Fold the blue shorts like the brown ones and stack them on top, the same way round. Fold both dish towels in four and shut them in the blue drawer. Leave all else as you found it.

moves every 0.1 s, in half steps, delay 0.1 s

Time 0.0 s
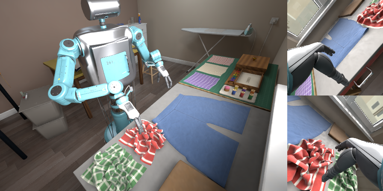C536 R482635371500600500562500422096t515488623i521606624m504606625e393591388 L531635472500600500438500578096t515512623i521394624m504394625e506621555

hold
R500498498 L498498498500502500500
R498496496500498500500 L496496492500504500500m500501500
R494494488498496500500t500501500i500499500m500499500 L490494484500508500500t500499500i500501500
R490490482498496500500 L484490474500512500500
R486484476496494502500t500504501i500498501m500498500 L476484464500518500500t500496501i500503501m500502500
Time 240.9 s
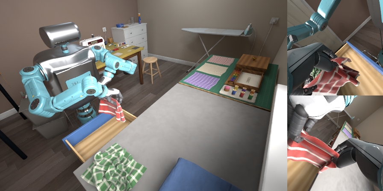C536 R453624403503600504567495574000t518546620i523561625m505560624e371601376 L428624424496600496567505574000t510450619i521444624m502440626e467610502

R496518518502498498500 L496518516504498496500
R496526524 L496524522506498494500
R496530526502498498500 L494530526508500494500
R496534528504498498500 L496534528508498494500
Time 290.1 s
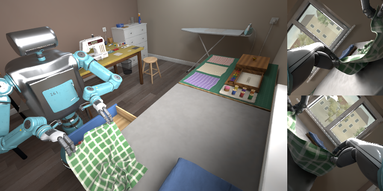C536 R413631332550577461571438468000t518544622i524559624m504558625e305639350 L448630376550577461453562563000t517453623i522440626m505444623e438626478

R516460494502502502500e534482486 L526460504500498504500
R512464494502502500500 L522464504
R510472494502502500500 L516472504500498502500
R508480496 L512480502
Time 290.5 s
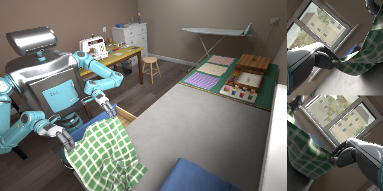C536 R416622331549578461571439466000t518544622i524559624m504558625e312635347 L453622377549578461451561562000t517453623i522440626m505444623e441621478

R504488498 L508488502
R502494500
hold
R500500500
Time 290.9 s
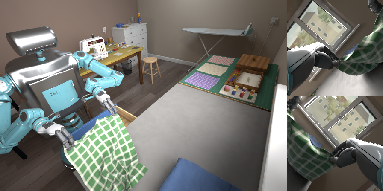C536 R417619331548579462571439465000t518544622i524559624m504558625e314634347 L455619378548579462450561562000t517453623i522440626m505444623e442620478

hold
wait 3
R502496500 L502494500
R504488500502502502500 L506488500502500502500
R508476498 L510476502
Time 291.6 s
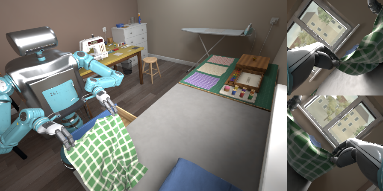C536 R417618331548579462571439465000t518544622i524559624m504558625e315633347 L455618378548579462450561562000t517453623i522440626m505444623e442620478

R510466498502500502500 L514466502500498502500e510474496
R514458498502500502500 L518456502500498504500
R516450498504502502500 L520450502502498504500
R516448498504502502500 L522450504502498504500
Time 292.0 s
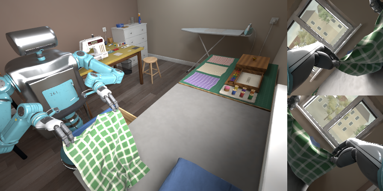C536 R420611330547580463572441463000t518544622i524559624m504558625e320630345 L458611378547580463448559562000t517453623i522440626m505444623e444615477

R516446498504502502500 L522448504502500504500
R516446496502502502500 L520446504502500504500
R518448498502502502500 L520448502502498504500
R516454498502502502500 L518454502
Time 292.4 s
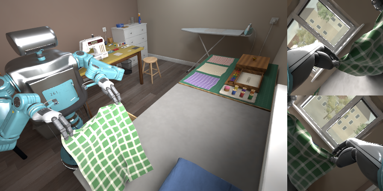C536 R423599330545582464572443461000t518544622i524559624m504558625e329623344 L463600379545582465446556562000t517453623i522440626m505444623e446608475

R512462498502500502500 L516462502500498502500
R508472498502500502500 L512472502
R506482500 L506484500500500502500
L504490500
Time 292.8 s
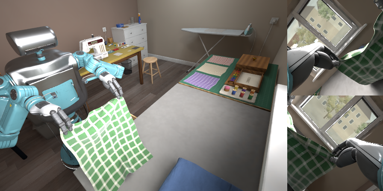C536 R425592330543583465573445459000t518544622i524559624m504558625e335616343 L466593380544583465444555562000t517453623i522440626m505444623e447603473

hold
hold
hold
hold
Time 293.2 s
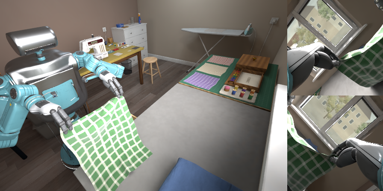C536 R426592330544583465573445460000t518544622i524559624m504558625e336616343 L466592380543583465444555562000t517453623i522440626m505444623e447603473

hold
hold
R498494500 L498496500
R498482500e502488506 L498484502e490496494
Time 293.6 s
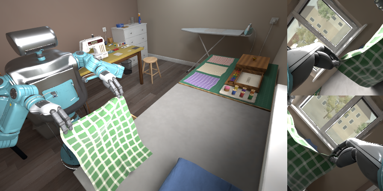C536 R426592330544583465573445460000t518544622i524559624m504558625e336616343 L466592380543583465444555562000t517453623i522440626m505444623e447603473

R498466500e502476516 L498466502e480490490
R498454502e502464520 L498454502e474480490
R498448502e504456520 L498448502e474472488
R500448500e504454518 L500448500500500498500e476468490
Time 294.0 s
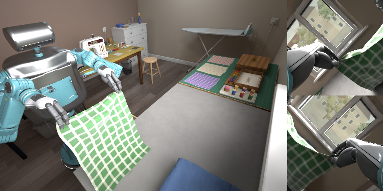C536 R425583330544583465573445460000t518544622i524559624m504558625e337611346 L465583380543583465444555562000t517453623i522440626m505444623e444600471

R500450500e502454516 L500450500e478466492
R500456500e498458514 L500456500e480466496
R500460500e496460514 L500458500e482464496
R500462500e496460514 L500462500e482466498
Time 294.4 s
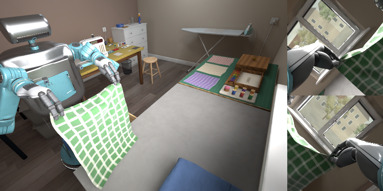C536 R425573330544583465573445460000t518544622i524559624m504558625e337600349 L465573380544583465445556562000t517453623i522440626m505444623e439593469

R500458500e498458514 L500460500e482464496
R500458500e498458514 L502460500e482464494
R502460500e498458514 L502460498e480464492
R502460500e500458514 L500458498e478466492
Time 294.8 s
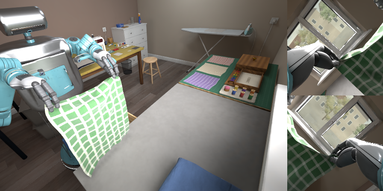C536 R425564330544583465573445460000t518544622i524559624m504558625e337591352 L465564380544583465445556562000t517453623i522440626m505444623e435585468

R502464498e498462516 L500464500e478470492
R502476498e496472516 L502476500e478476496
Re498488512 L502492498502500502500e482492494
Le490502492
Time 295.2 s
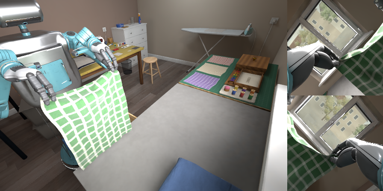C536 R426558329544583465573445459000t518544622i524559624m504558625e336584355 L466558380544583465445555562000t517453623i522440626m505444623e431579467

hold
hold
L500496502
hold
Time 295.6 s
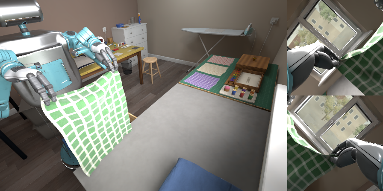C536 R426558329544583465573445459000t518544622i524559624m504558625e336584356 L466558379543583466444555563000t517453623i522440626m505444623e429579466

hold
hold
hold
hold
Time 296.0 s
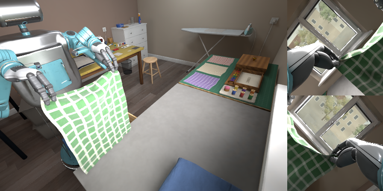C536 R426558329544583465573445460000t518544622i524559624m504558625e336583356 L466558380543583466444555563000t517453623i522440626m505444623e430579466

hold
hold
hold
hold
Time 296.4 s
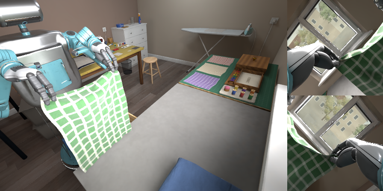C536 R426558329544583465573445460000t518544622i524559624m504558625e336583356 L466558380543583466444555563000t517453623i522440626m505444623e430579466

hold
hold
hold
hold
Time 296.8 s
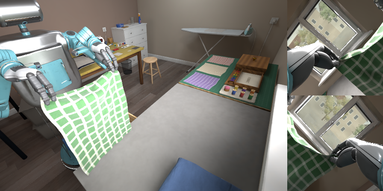C536 R426558329544583465573445460000t518544622i524559624m504558625e336583356 L466558380543583466444555563000t517453623i522440626m505444623e430579466

hold
hold
hold
hold
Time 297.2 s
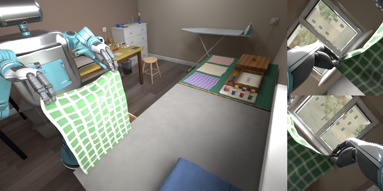C536 R426558329544583465573445460000t518544622i524559624m504558625e336583356 L466558380543583466444555563000t517453623i522440626m505444623e430579466

hold
hold
hold
hold
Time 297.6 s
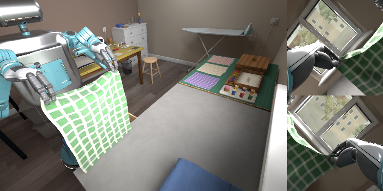C536 R426558329544583465573445460000t518544622i524559624m504558625e336583356 L466558380543583466444555562000t517453623i522440626m505444623e430579466

hold
hold
hold
hold
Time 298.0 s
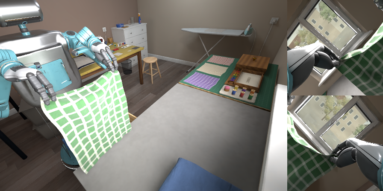C536 R426558329544583465573445460000t518544622i524559624m504558625e336583356 L466558380543583466444555563000t517453623i522440626m505444623e430579466

hold
hold
hold
hold
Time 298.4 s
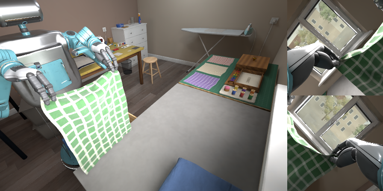C536 R426558329544583465573445460000t518544622i524559624m504558625e336583356 L466558380543583466444555563000t517453623i522440626m505444623e430579466

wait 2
B500503500
B500509500
B500517500
B500524500
B500531500
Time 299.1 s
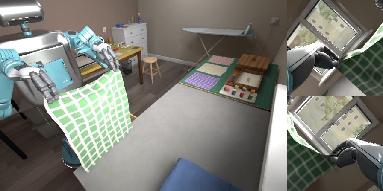C536 R428558332544583465573445459000t518544622i524559624m504558625e339583359 L468558382543583466444555563000t517453623i522440626m505444623e432579469

B501538500
B501544501
B501549501
B500554500
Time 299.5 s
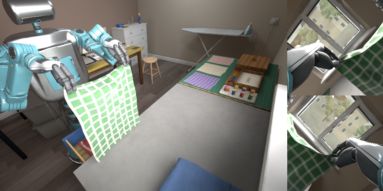C536 R438558345544583465573445460000t518544622i524559624m504558625e349583371 L478558395543583466444555562000t517453623i522440626m505444623e442579482

B500559500
B500563500
B501565501
B501568501
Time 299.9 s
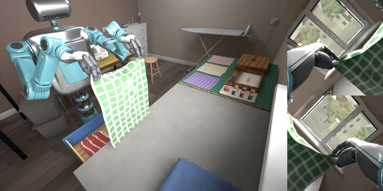C536 R455558365544583465573445460000t518544622i524559624m504558625e366583391 L495558415543583466444555562000t517453623i522440626m505444623e458579502

B501570500
B501571500
B501570500
B500570501
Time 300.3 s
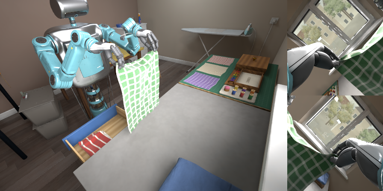C536 R475558389544583465573445460000t518544622i524559624m504558625e385583415 L515558439543583466444555562000t517453623i522440626m505444623e478579526

B500569501
B501567500
B501564500
B501560500
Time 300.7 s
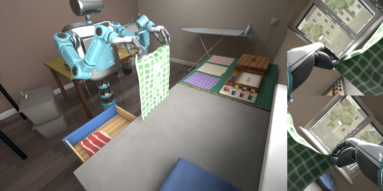C536 R494558413544583465573445460000t518544622i524559624m504558625e405583439 L534558463543583466444555562000t517453623i522440626m505444623e497579550

B501556501
B500552501
B500547500
B500541500
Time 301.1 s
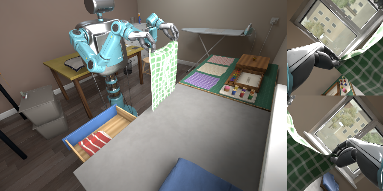C536 R511558433544583465573445460000t518544622i524559624m504558625e421583458 L550558483543583466444555562000t517453623i522440626m505444623e513579569

B500534500
B501527500
B501521500
B500514500
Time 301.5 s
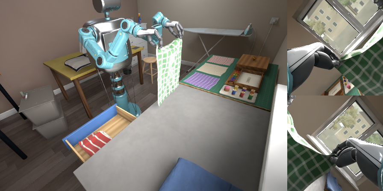C536 R520558445544583465573445460000t518544622i524559624m504558625e431583470 L560558495543583466444555562000t517453623i522440626m505444623e523579582

B500506500
hold
hold
hold
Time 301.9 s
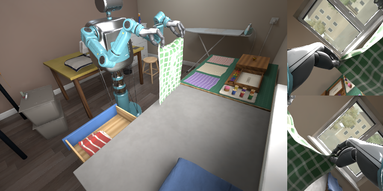C536 R523558448544583465573445460000t518544622i524559624m504558625e433583473 L563558498543583466444555562000t517453623i522440626m505444623e526579584

hold
hold
hold
hold
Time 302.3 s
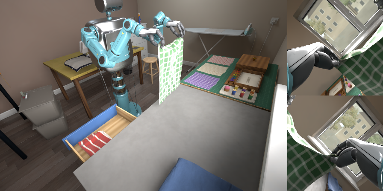C536 R523558447544583465573445460000t518544622i524559624m504558625e433583473 L562558498543583466444555562000t517453623i522440626m505444623e526579584

hold
hold
hold
R498500500
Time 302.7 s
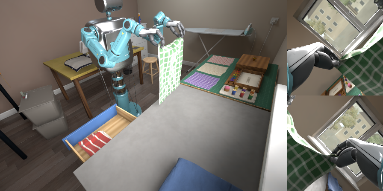C536 R523558447544583466573445460000t518544622i524559624m504558625e433583473 L563558498543583466444555562000t517453623i522440626m505444623e526579584

R498500502 L498500502 B502500500
R496500504 L494500506 B503499500
R494500506 L494502506 B504499500
R490500508 L492500508 B506499500
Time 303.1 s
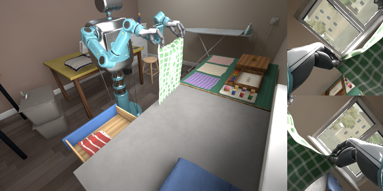C536 R523558447544583465573445460000t518544622i524559624m504558625e434584473 L562558498543583466444555562000t517453623i522440626m505444623e526580584

R490500510 L490500510 B507500500
R490500510 L490500510 B508500500
R488500512 L488502512 B509499500
R484500514 L484500514 B510499500
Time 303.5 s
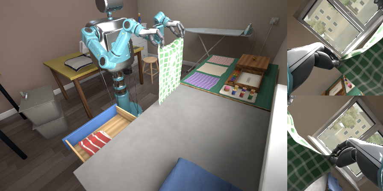C536 R523558447544583465573445460000t518544622i524559624m504558625e435585471 L563558498543583466444555562000t517453623i522440626m505444623e528581583

R482502516 L482500516 B511499500
R482500518 L482500518 B512499500
R482498518 L482500518 B513498500
R480500518 L480500518 B514498500
